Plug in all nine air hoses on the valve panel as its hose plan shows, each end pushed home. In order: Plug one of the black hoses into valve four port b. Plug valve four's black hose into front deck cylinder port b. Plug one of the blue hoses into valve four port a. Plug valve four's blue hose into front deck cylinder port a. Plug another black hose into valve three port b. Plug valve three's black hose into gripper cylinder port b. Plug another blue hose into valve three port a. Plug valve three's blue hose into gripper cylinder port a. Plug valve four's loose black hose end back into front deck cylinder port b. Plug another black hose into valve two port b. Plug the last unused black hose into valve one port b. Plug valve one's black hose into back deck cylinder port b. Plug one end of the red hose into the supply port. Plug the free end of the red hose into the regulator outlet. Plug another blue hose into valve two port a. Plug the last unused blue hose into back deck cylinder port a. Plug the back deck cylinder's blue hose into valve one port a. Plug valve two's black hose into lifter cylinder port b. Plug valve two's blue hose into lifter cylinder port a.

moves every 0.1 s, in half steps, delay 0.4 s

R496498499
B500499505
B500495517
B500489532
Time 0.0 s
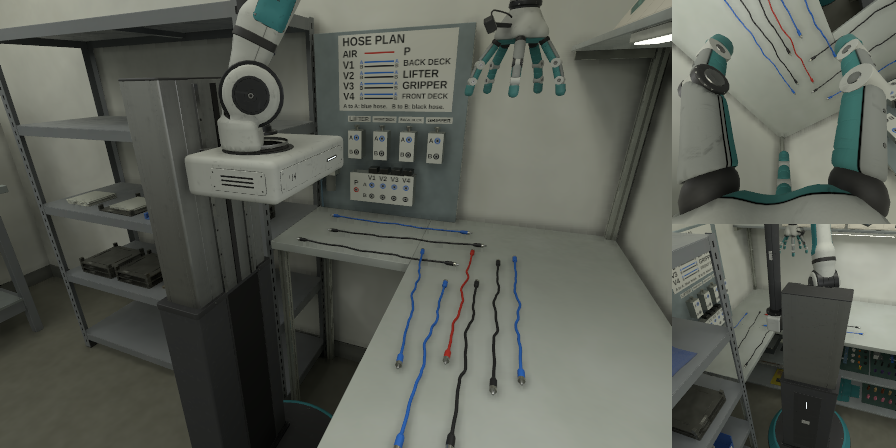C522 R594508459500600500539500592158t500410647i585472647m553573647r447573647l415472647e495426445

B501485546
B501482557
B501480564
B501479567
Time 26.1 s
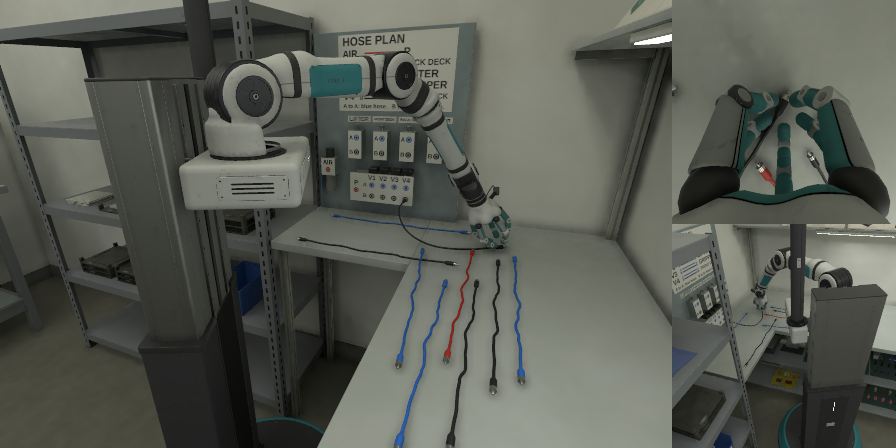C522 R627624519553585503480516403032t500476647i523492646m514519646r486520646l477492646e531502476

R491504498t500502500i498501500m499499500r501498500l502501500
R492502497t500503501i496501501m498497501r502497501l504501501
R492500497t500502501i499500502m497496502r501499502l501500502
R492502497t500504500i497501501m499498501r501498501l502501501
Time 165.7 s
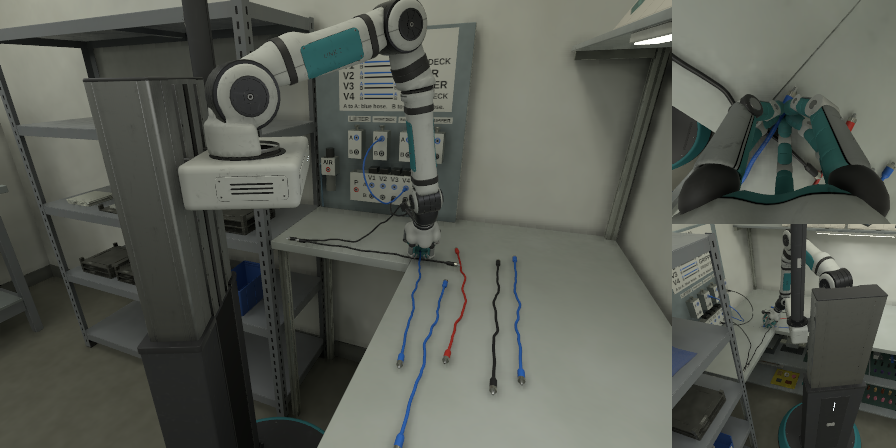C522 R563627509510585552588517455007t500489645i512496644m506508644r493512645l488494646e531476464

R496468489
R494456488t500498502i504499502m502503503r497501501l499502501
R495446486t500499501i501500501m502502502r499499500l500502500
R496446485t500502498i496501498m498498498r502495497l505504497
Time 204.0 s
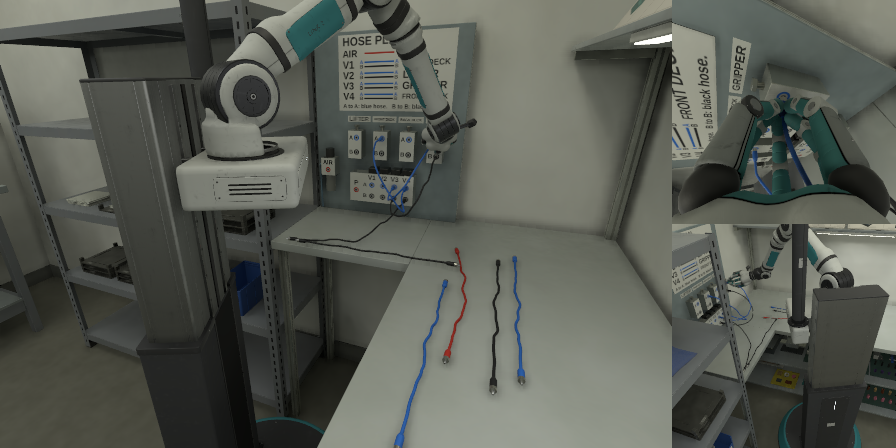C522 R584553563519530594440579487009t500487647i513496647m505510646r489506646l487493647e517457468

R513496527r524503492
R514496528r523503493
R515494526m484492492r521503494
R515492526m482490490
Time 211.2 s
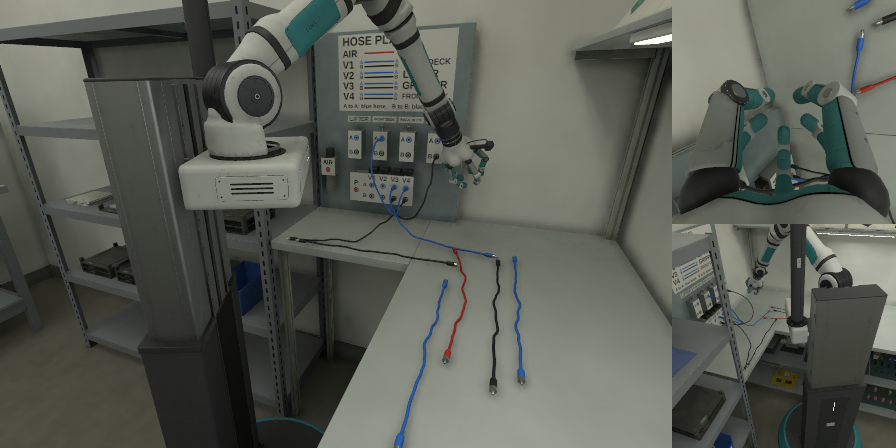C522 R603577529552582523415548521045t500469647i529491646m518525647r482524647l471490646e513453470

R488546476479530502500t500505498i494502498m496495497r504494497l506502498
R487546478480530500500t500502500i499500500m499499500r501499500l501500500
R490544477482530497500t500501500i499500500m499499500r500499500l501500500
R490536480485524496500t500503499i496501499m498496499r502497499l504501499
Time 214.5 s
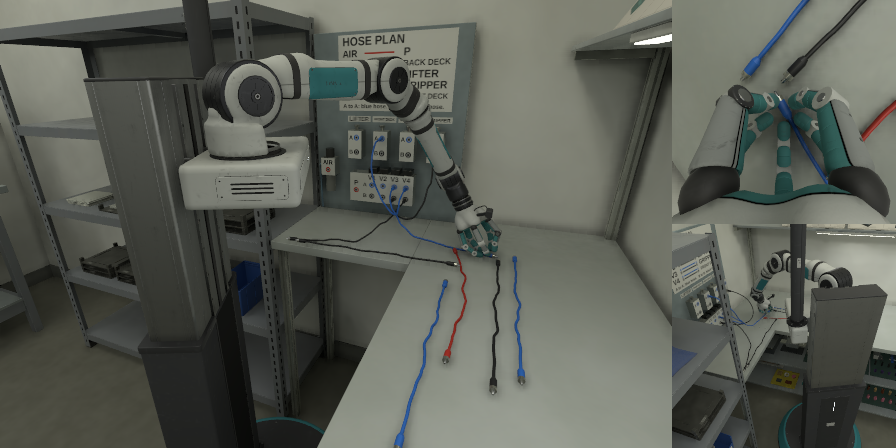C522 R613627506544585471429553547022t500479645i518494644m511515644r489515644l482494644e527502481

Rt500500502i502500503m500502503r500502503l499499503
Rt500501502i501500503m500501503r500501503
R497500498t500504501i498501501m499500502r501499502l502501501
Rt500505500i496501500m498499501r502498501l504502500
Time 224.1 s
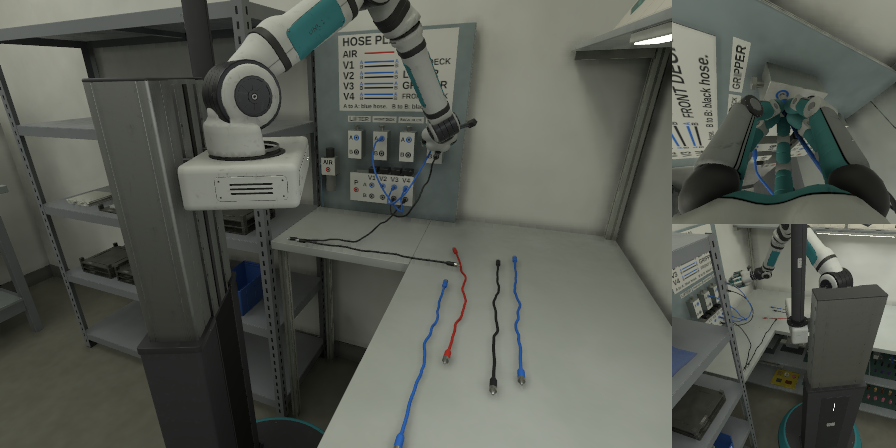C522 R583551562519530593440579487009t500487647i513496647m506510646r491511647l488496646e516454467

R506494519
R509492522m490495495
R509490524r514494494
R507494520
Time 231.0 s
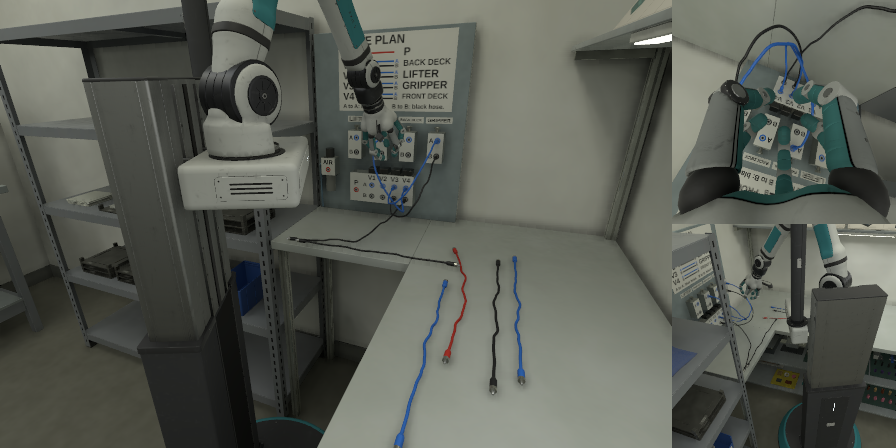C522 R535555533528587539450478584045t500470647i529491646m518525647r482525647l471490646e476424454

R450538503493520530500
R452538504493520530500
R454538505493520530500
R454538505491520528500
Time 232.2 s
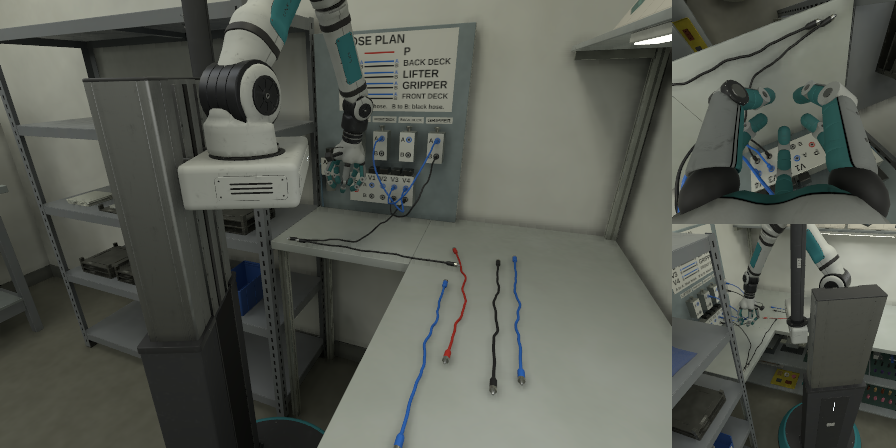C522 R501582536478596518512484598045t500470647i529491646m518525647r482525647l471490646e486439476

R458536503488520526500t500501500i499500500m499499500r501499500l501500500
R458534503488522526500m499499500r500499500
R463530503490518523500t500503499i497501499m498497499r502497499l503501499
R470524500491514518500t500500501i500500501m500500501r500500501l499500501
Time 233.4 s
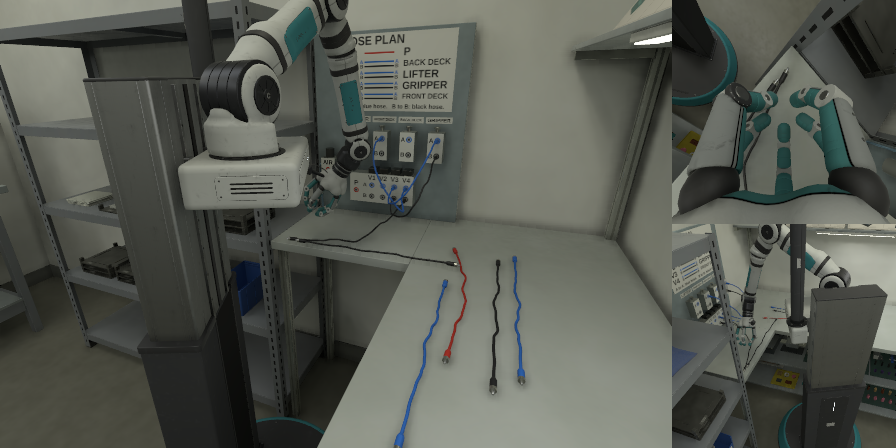C522 R480600539443581513545518587033t500474646i524492646m514520645r486520645l475492646e493458491

hold
R498500499
R500500500
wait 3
R482510501t500497500i503499500m502502500r498502501l498499500
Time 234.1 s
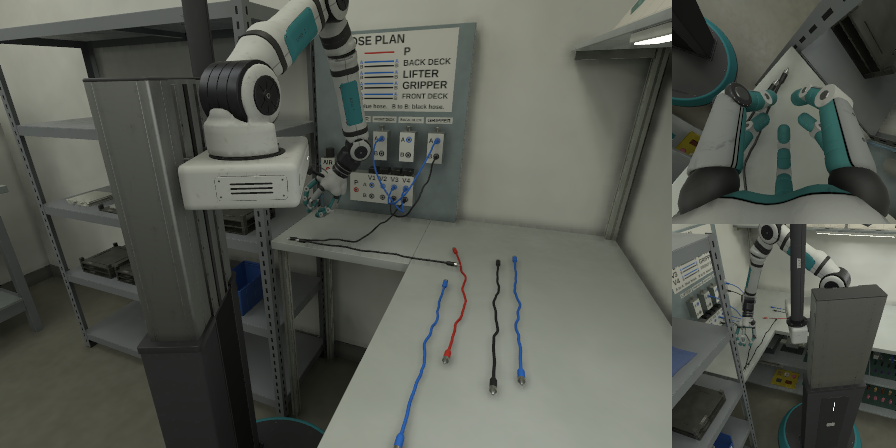C522 R480600539443581513545518587038t500473647i526492647m516522647r484522646l474491647e493458491

R464524505498500499500
R444536511498500496500
R432546514499498494500r500501500
R422552517499496494500
R421556516499496494500
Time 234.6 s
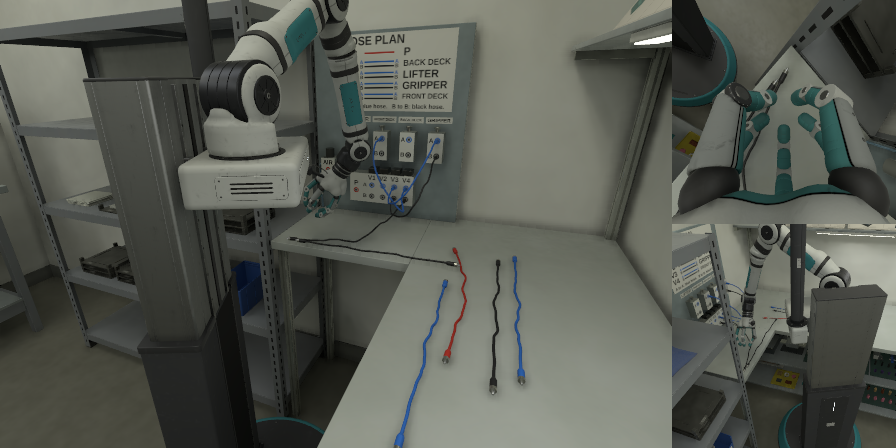C522 R477602539443581513545518587040t500471647i527491647m516523647r483523647l473491647e492460494

R440552510500498493500
R464544505501498496500
R483532502
R496524499t500502500i498501500m498498500r501498500l503501500
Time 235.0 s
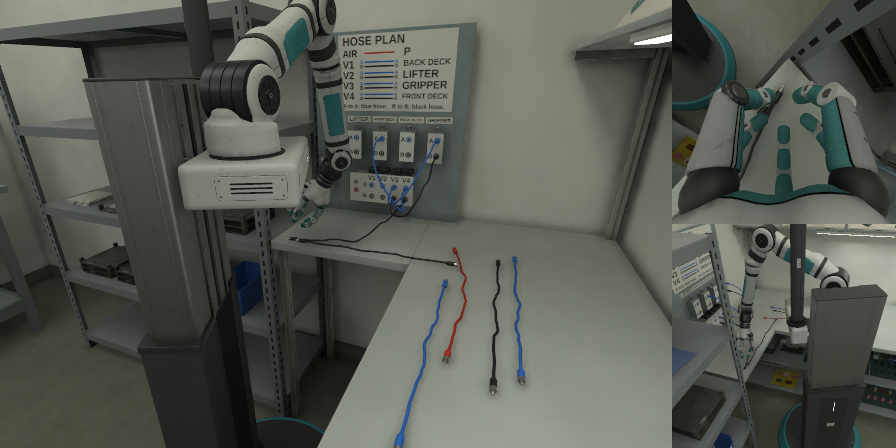C522 R462613543446583510544518588043t500470647i529491647m518524647r483524647l472491647e482467502

R502514497t500502499i498501499m498498499r501498499l503501499
R504508495t500505498i493502497m495494497r504494497l507503497
R505506496t500503500i497501500m498497500r502498500l503501500
R504506498t500505501i495501501m497496501r503496501l505502501
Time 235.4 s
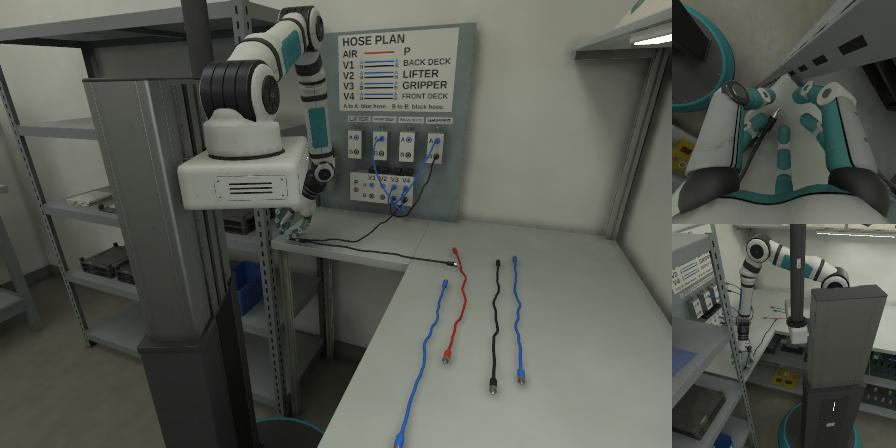C522 R455623544448585509543517588043t500470647i529491647m518524647r483524647l472491647e479474506

R502504497t500507501i494502501m497495501r504495501l506502501
R502502497t500510500i491503500m495492500r506492500l509503500
Rt500508500i490503500m497495500r503496500l506502500
R501498498t500505500i495502500m497496500r503495500l506502500
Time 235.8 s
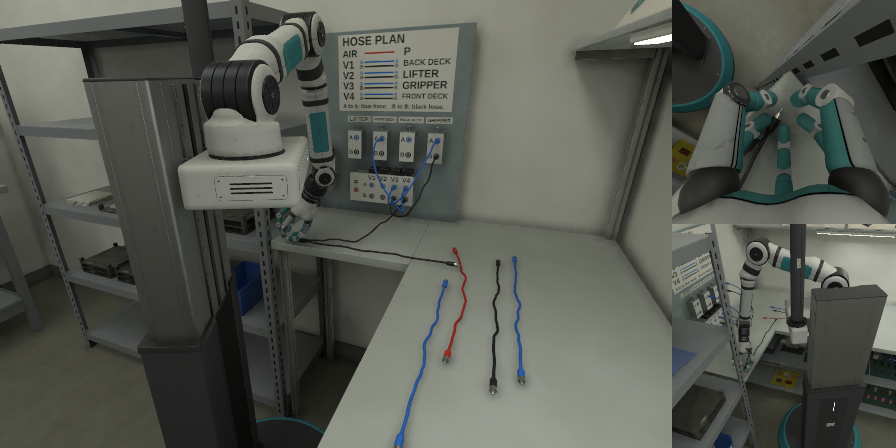C522 R456625544448585510543517588034t500474646i524492646m514520646r485520646l477492646e480475507

R501492498t500504500i495502500m497496500r503494499l505503499
R502484497t500503498i496501497m496495497r503493497l507504496
R505474496t500507497i491503495m494492495r506490494l510505494
R507466498t500506497m495493495l510505494
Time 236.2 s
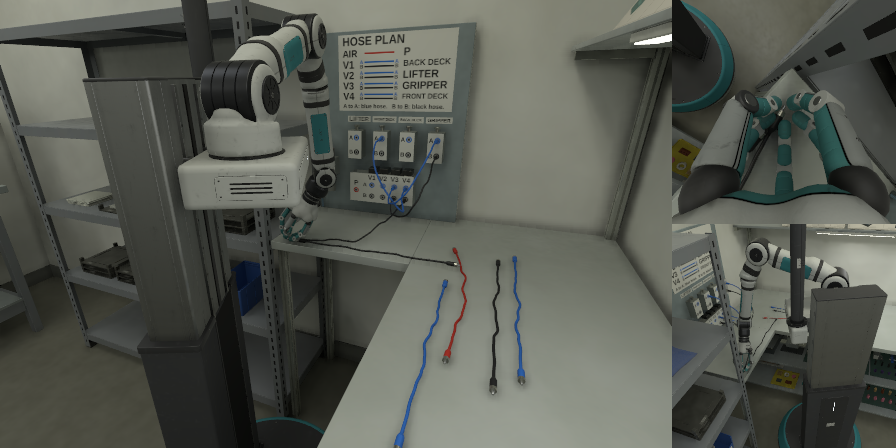C522 R456626544448585510544517588019t500484647i516495647m510514647r490516647l483493648e480476507

R508458496t500502499i498501499m499498499r501494497l505504497
R511454496t500500499r500494498l503504498
R508464496
R504480498t500501500i499500500m500499500
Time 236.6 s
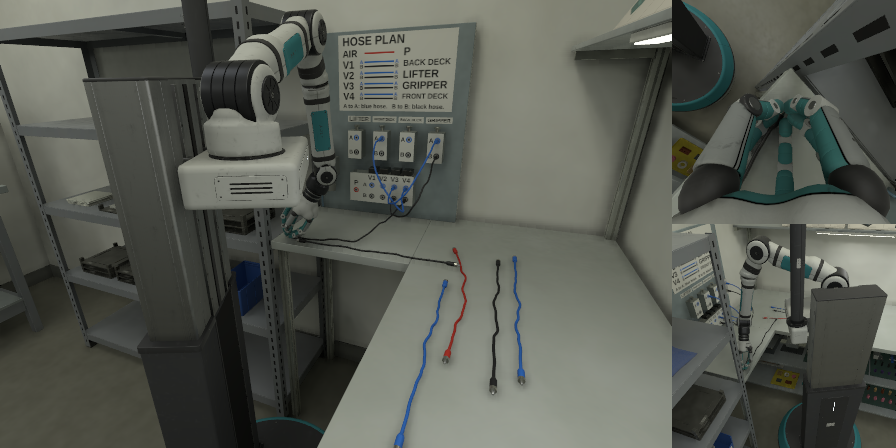C522 R457622544448585510544517588009t500488645i510496645m506509645r494514646l488493646e480471505

Rt500501500
hold
R500498497m499499499
hold
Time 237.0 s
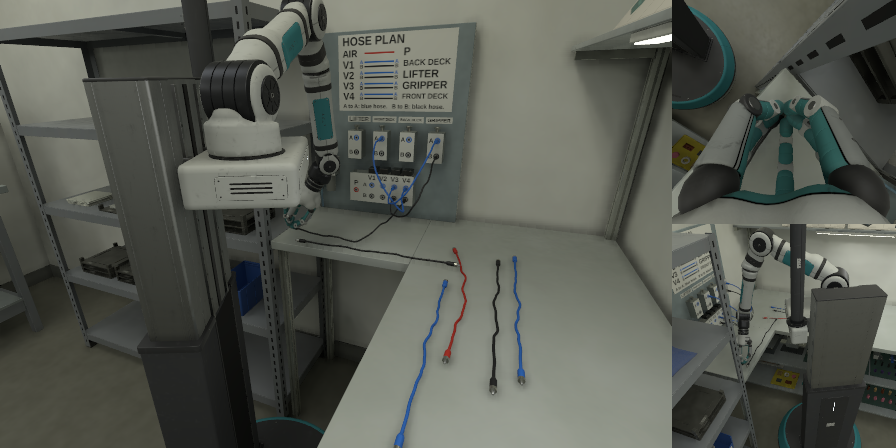C522 R459614544448585510544517588010t500488645i511496645m506509645r493514647l488493646e481465502

hold
Ri499501499
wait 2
R504496498498504499500t500499500i501500500m500501500r499496498l501503499
R510494497496510499500t500493501i507498501m504506501r496501499l495501500
R516490495490516500500t500487501i513496501m508511501r492506499l488499500
R525488493487522500500t500487501i513496501m509512501r492508500l488498500
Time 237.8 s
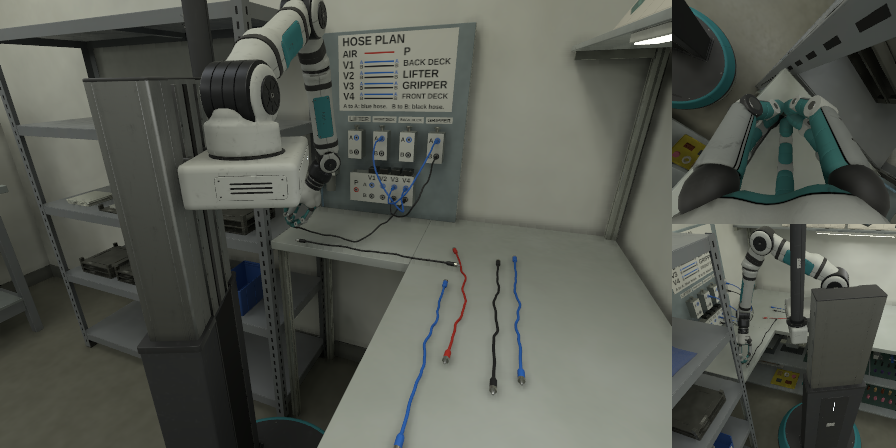C522 R459613543448585510544517588010t500488646i511496645m507509645r493514647l488493646e481465502

R530486493484526501500r493507501l490498501
R533484492483530500500r496504501
R534482495481530498500
R532482494481530498500r500501500
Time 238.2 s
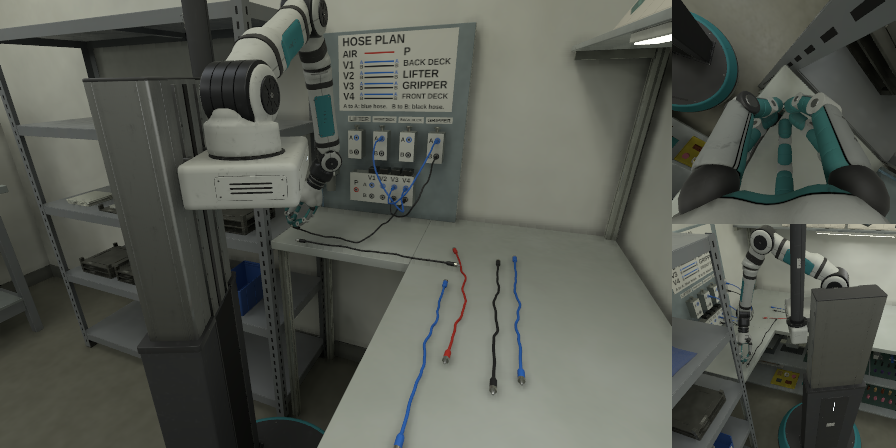C522 R462612543449585510550520584019t500481646i516495646m510514645r490515646l484494646e482464501

R533484492483532500500
R533484492483532500500
R533484492483530500500
R533484492483530500500
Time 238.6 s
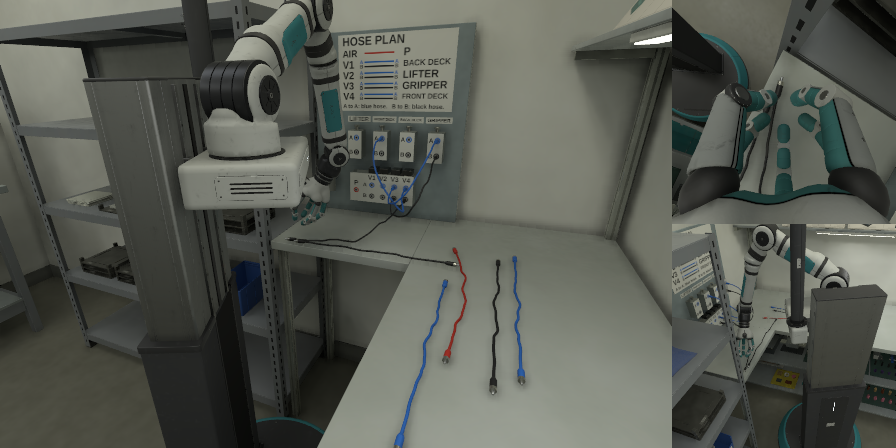C522 R469609542451587510567530568038t500473647i525492646m516522646r484521647l474492647e485461498

R533482492482532497500
R535482493482532497500
R532484494484532498500
R532484494484532498500
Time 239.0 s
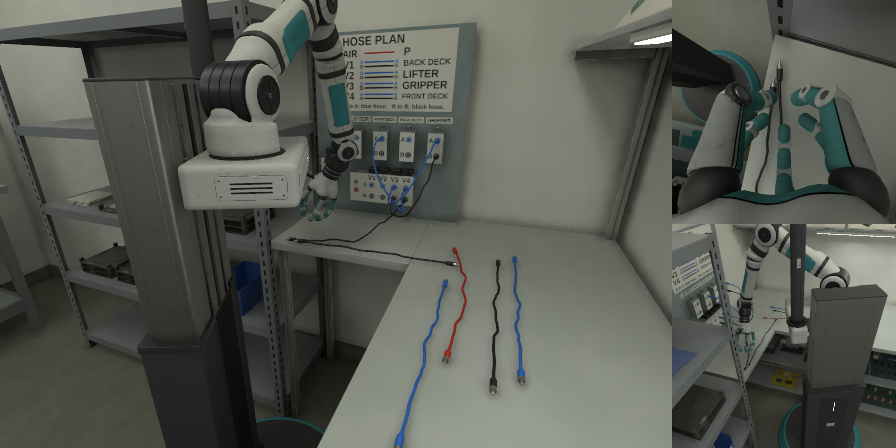C522 R478605541454588509582538542038t500473647i525492646m516522646r484522647l474492647e488458494

R533482492485532496500
R533482492485532496500
R529486491487528498500
R524488495490522497500
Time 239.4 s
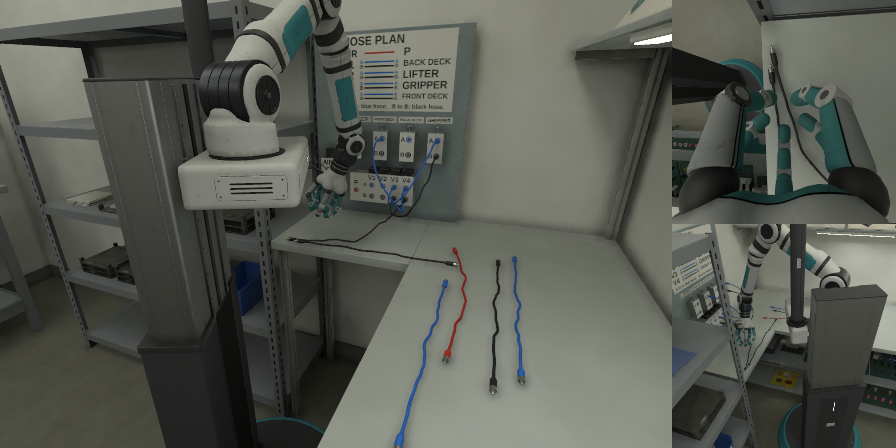C522 R485602540457590509590541518038t500473647i525492646m516522646r484522647l474492647e490456492

R517490498492516497500
R510492497494512498500
R505494496
R502498497500502500500
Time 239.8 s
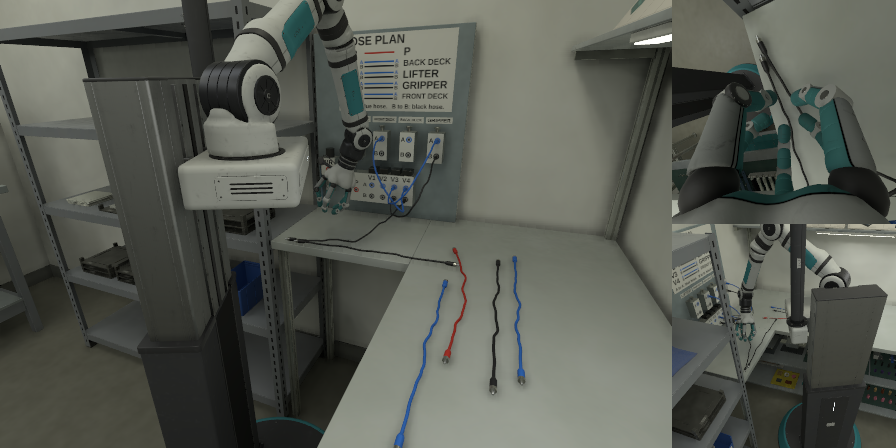C522 R493599539462592508591539490038t500473647i525492646m516522646r484522647l474492647e492453488

R500498497500502500500
hold
hold
R497502498t500501500l501500500
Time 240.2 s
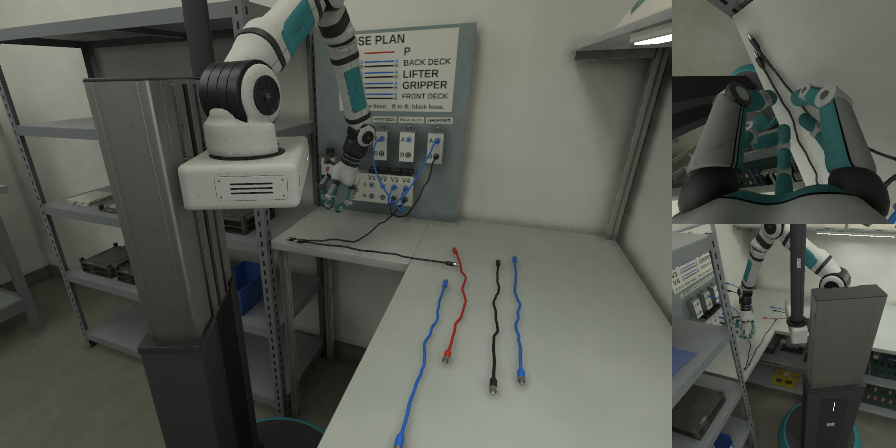C522 R495598539463593508591538481038t500473647i525492646m516522646r484522647l474492647e492452488

R494514498500500503500t500502500i498501500m498498500r501498500l502500500
R491530498500500507500t500503499i497501499m498498499r502497499l505501498
R486548499502500511500t500506497i492503497m495494497r505493497l509503496
R481562498505500514500t500501500i499500500m500499500r500499500l501500500
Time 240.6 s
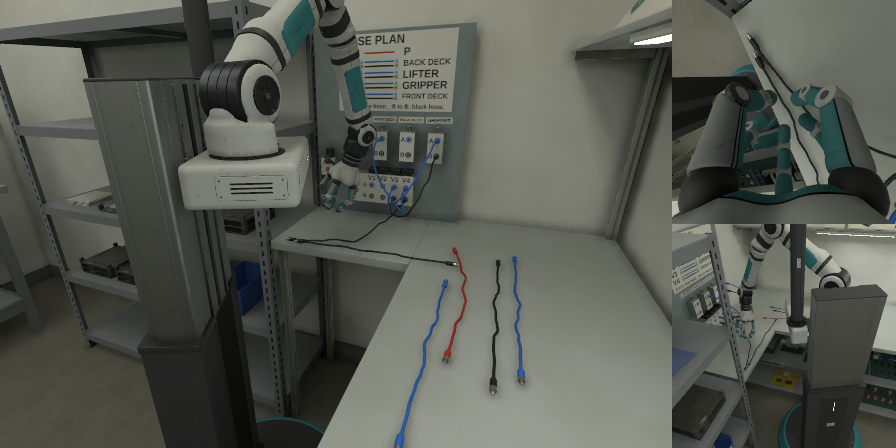C522 R495598539463593508591538481038t500473647i525492646m516522646r484522647l474492647e492452488

R477570498505500514500t500501500i499500500m500499500r501499500l501500500
R478572499505502514500t500503499i496501498m498497498r502497498l504501498
R481562498504502511500t500499501i502499501m501501501r499502501l497499501
R486546499502500507500t500498501
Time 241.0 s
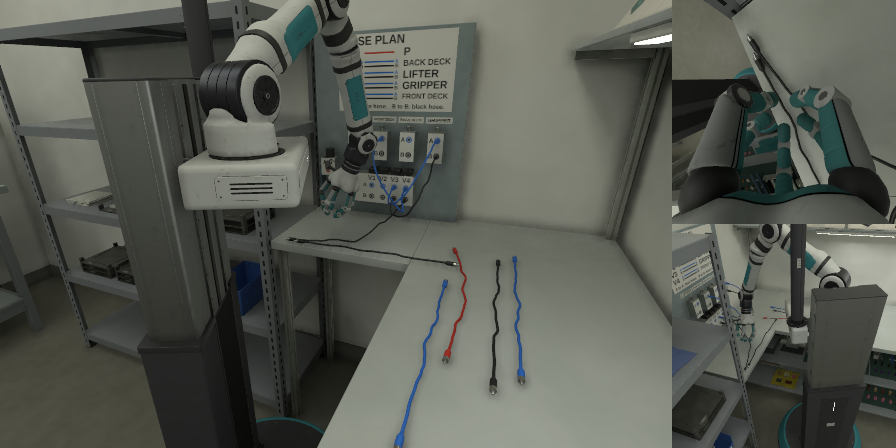C522 R493606539457590508588544481029t500477645i521493645m513519645r487518645l480493645e496462493

R488532499502500504500
R492522497
R497514498
R498508499t500502500i499500500r501499500l501501500
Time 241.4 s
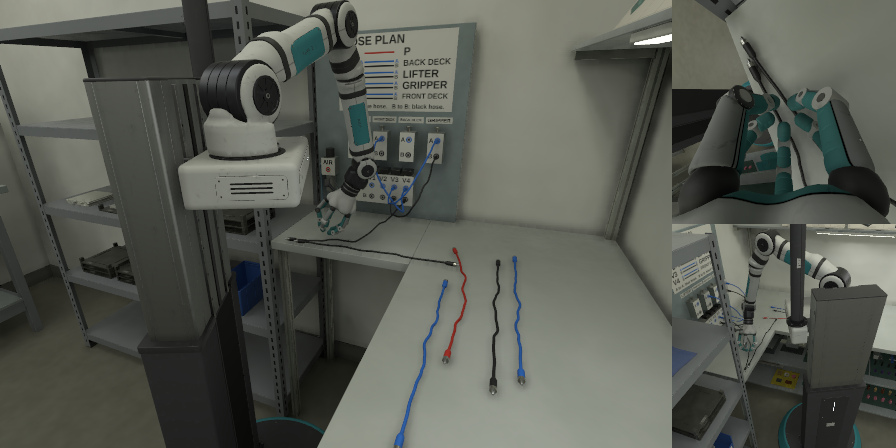C522 R488621539449585510583552481028t500478646i520493645m513518645r487518645l480493645e500475498

R498506499t500501500
R501504498t500504498i495502498m497496498r503495498l506502498
R502504497t500506497i492503496m495494497r505493496l509503496
R502506497t500504498i494502497m496496498r503496497l506502497
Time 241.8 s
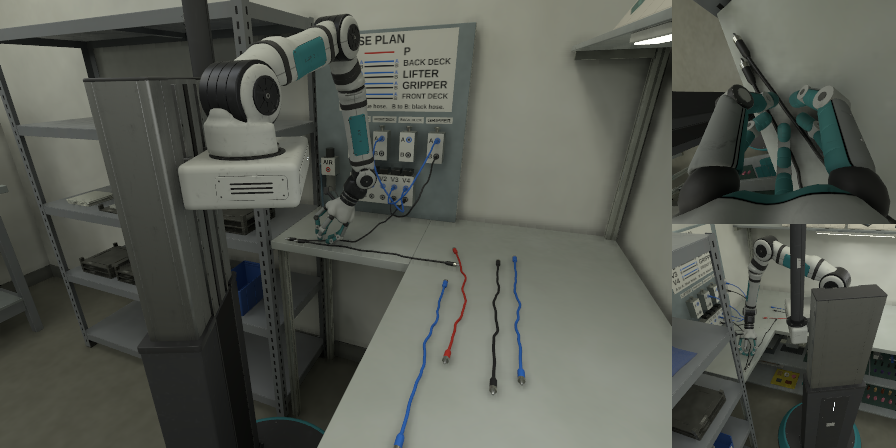C522 R487626539448585511583553482033t500476646i523492646m515520646r486520646l477492646e500479499

R502504497t500503499i495502498m497497499r503497498l504501498
R502500497m498498499r502498499l502501499
R501500496t500502500
Ri498501500l502501500
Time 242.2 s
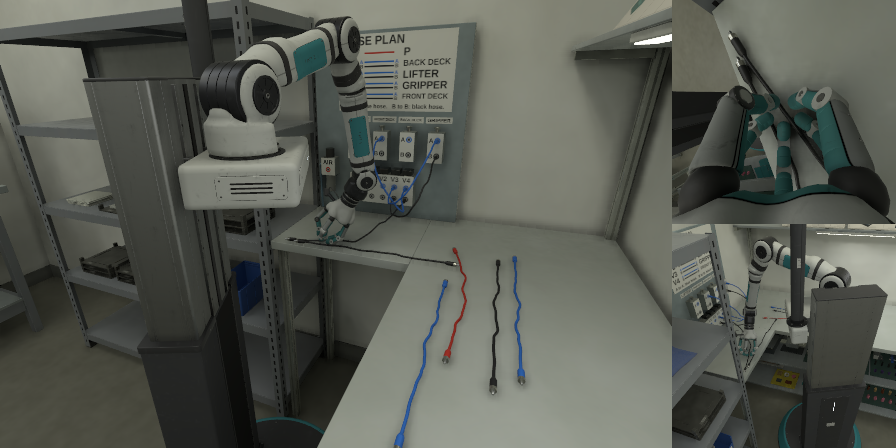C522 R488627539448585511583553482021t500481644i518494644m512515644r489514644l483495644e501480499

Rt500502500m498499500r502499500l502500500
Rt500500501i501500501m499501501r501501501l500500501
Rt500501500i499500500m498499500r502499500l501500500
Rt500502499i498500499m497498499r503498499l502501499
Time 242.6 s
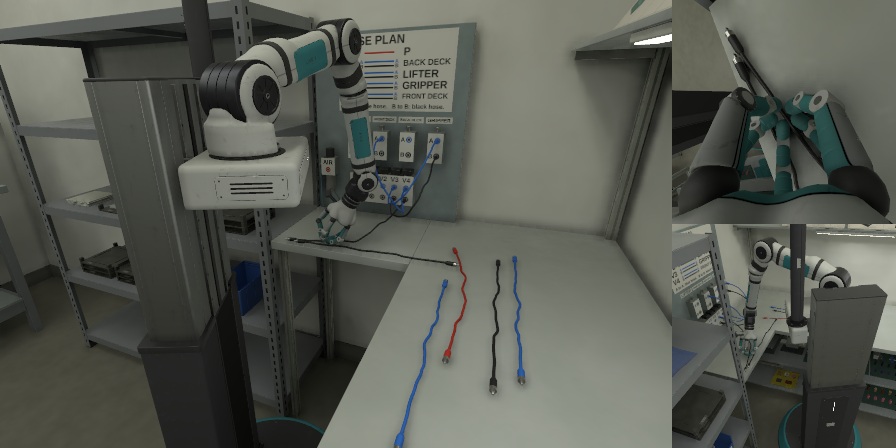C522 R489628539448585511583553482016t500483644i514495643m511512643r490512643l485496643e501480499

Ri497501499l503501499
Rr503498499
Rt500501500
hold
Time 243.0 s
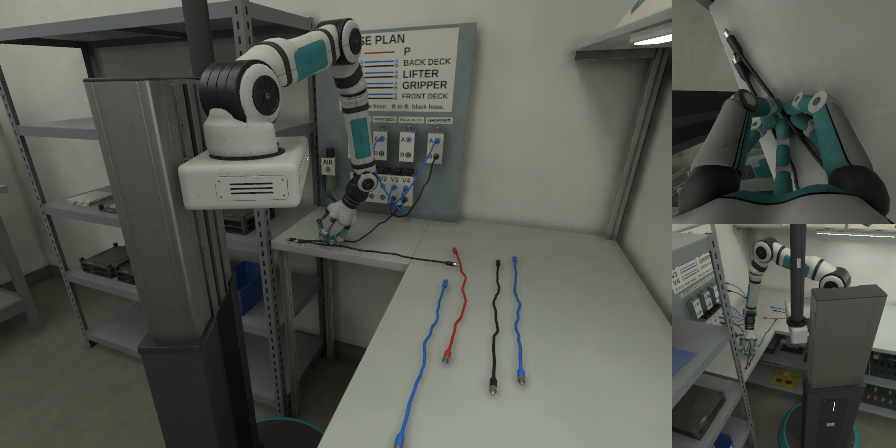C522 R489628539448585511583553482015t500484644i514496643m511512643r490511643l486496643e501480499

Rt500501500m497498499
Rm496498499r503498499
Rt500497503i505499504m500504503r500503503l496499504
Rt500499503i503499504m499502503r501502503l498499504
Rt500501503r502501503l499500503
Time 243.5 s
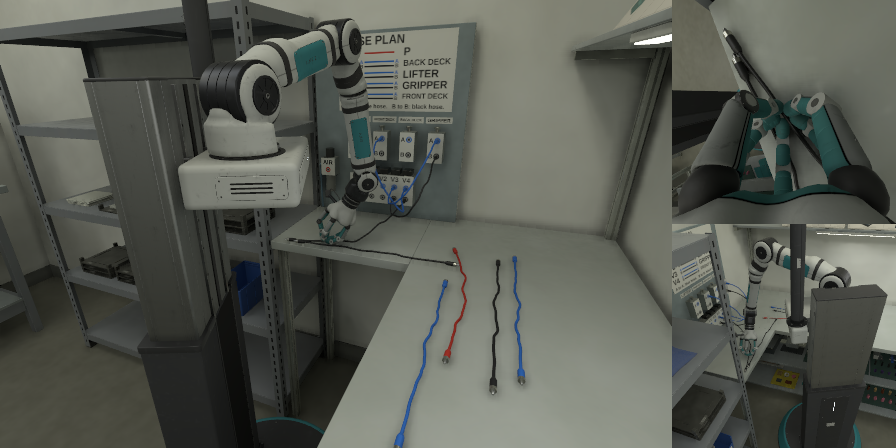C522 R489628539448585511583553482012t500486644i511496642m510511643r491510643l488496643e501480499

Rt500503501i498501502m498500502r502500502l502501501
Rt500502499i498500499m499501500r502501500l502501499
Rt500505497i493502496m495497497r505496497l508503496
R498498499t500501500i498501500m497500501r502501501l501501500
R498496499t500500501r502501501
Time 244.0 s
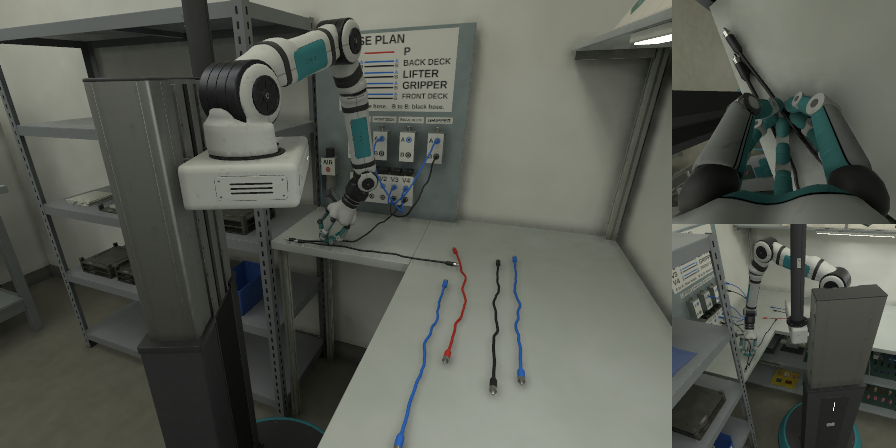C522 R489628539448585511583553482013t500485647i515495646m510511646r490510646l486495647e501480499

R500490497t500499501m496500501r503502501
R500486497m496500500
R504474498m495499499
R507466498r505500499
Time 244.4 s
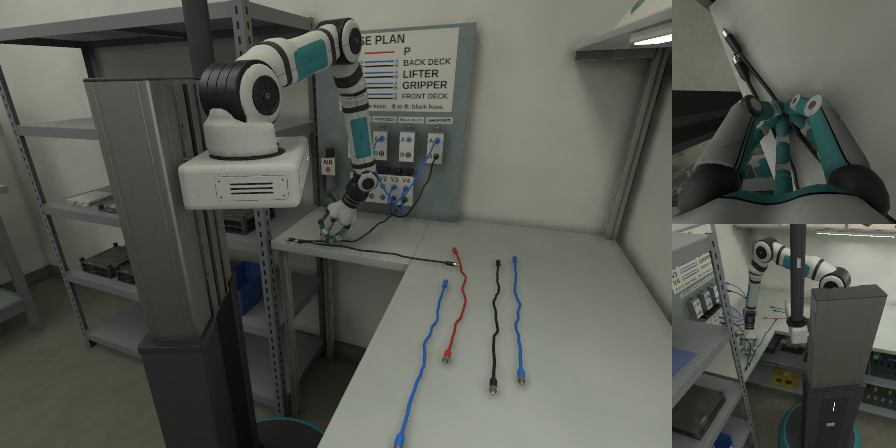C522 R489627539448585511583553482010t500488646i512496646m510510646r491510647l488496646e501480499

R507470498m495498498r506500498
R504478495
R504474498
R506468499m495497497r507500497
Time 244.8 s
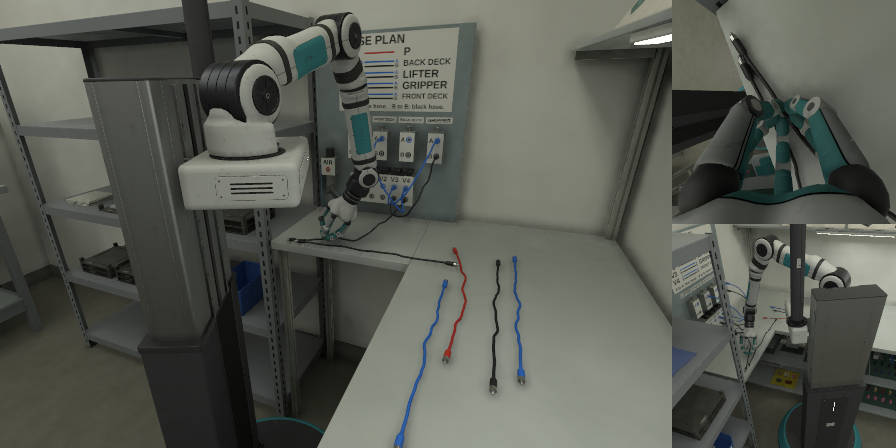C522 R490622539448585511583553482012t500487647i512496647m509512648r490511648l487496647e501475497

R504476498
R501488496m495497497
Rm495497497r508500497
hold
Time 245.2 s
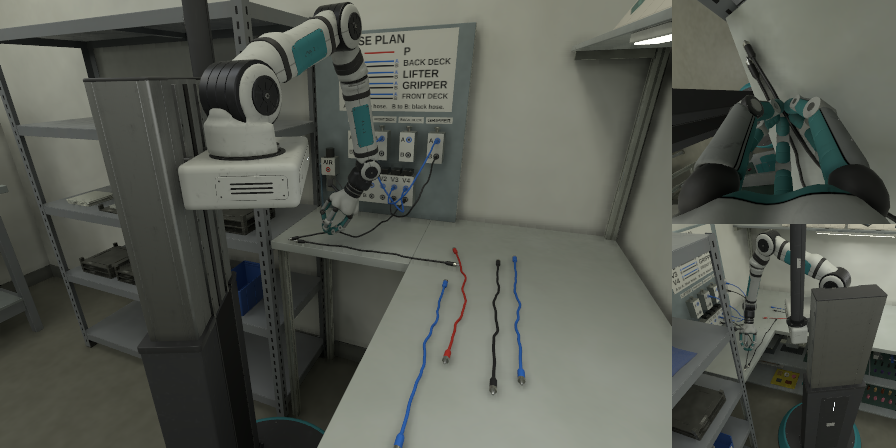C522 R491617539448585511583553482011t500487647i512496647m508511648r490511648l487496647e501471495

R498498499
Rm494497497r509500497
R498498499501502498500
R500498507501508498500
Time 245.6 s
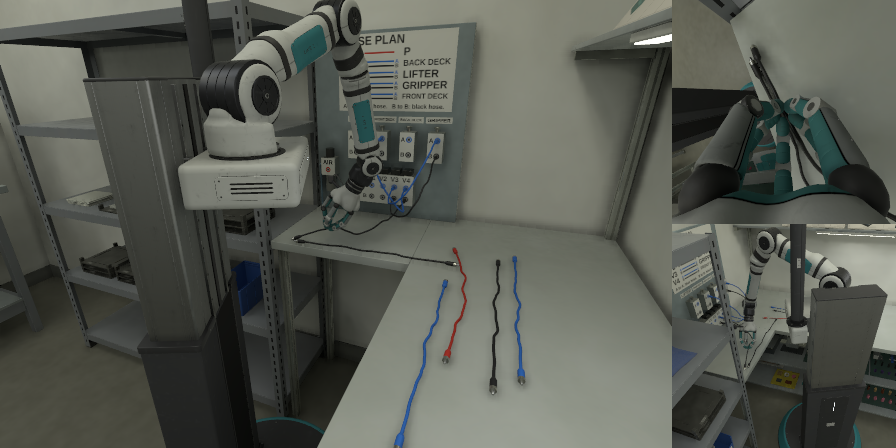C522 R492615538448585511583553482011t500487647i512496647m508511647r491510647l487496647e501470495

R500496513500514500500r509500497
R502496521500522500500r510500497
R503496530500528500500
R504496535500532500500
R504500538501536498500r510500497
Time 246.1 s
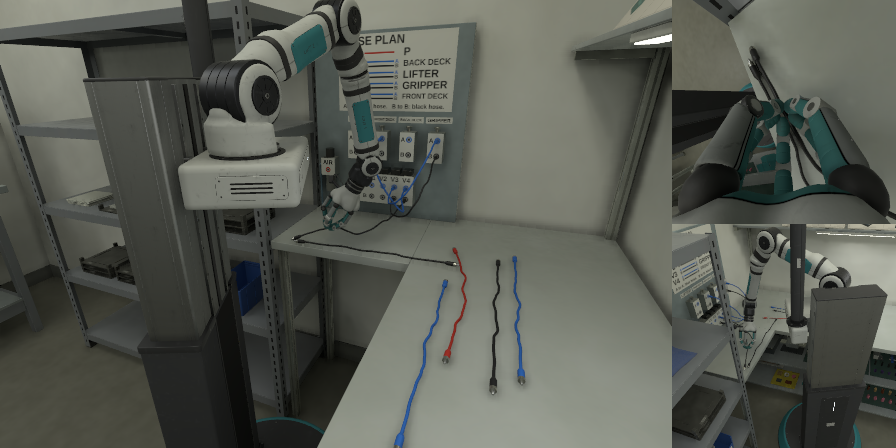C522 R492615540449585513582553478010t500487647i512496647m508511647r491510647l487496647e500470495

R503516537501534498500m493496497
R503534532500530500500r510500497
R503542520502520501500
R499542504
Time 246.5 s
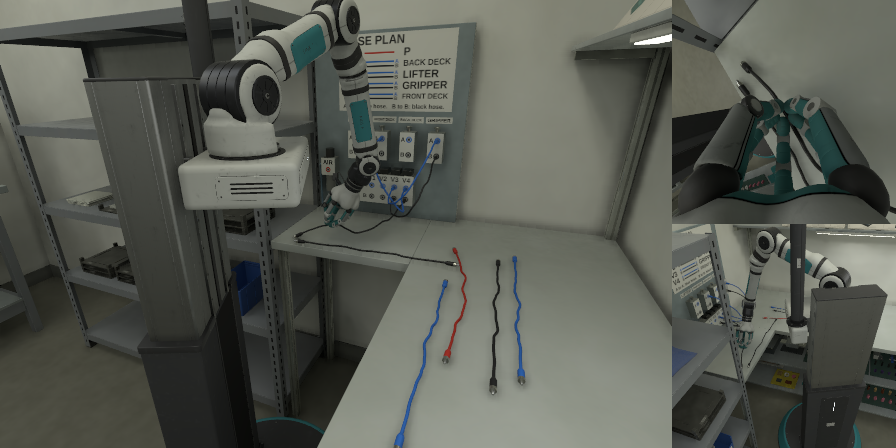C522 R493615548453585524575553461010t500487647i512496647m508511647r491510647l487496647e499469495

R500532497m493496496r511500496
R500518497
hold
Rm492496496
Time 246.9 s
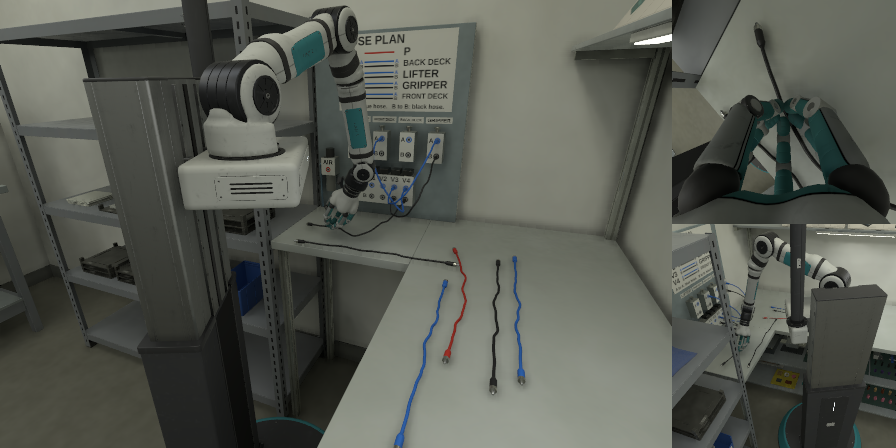C522 R494623554458585532566553447010t500487647i512496647m508511647r492510647l487496647e500477499

R497498498
Rr511500496
hold
hold
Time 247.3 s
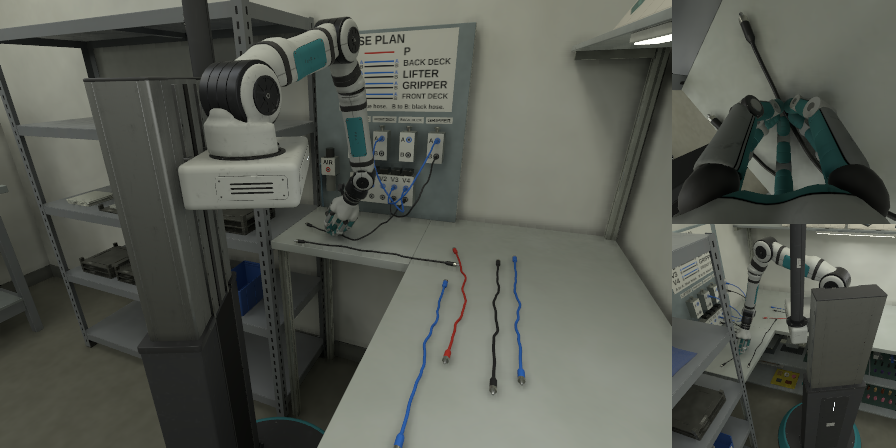C522 R494627554458585533566553448010t500487647i512496647m508511647r492510647l487496647e500479499

Rt500497500i503499499m494499496r509503496l498499499
R496496499t500493500i506498500m496502497r507507497l494498500
R496494499t500490500i509497500m499507497r504511497l491497500
R496492499t500489500i511496500m502510497r501514497l489496500
R496492502t500492500i509497500m503509498r499514497l491497500
R496490502t500495500m503507499r498512498
